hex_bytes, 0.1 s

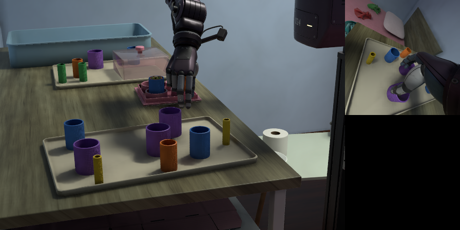R 29 373 1133, 1 100 0, -23 1 -97, 62, tips 12 2 105, 20 77 106, 5 77 105, -9 34 56, -18 33 50. Base. Camera 475, -1 34 94, 100 2 0

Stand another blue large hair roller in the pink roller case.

88191F8028008008003B7800800800800800800800800800800800800800800800800800800
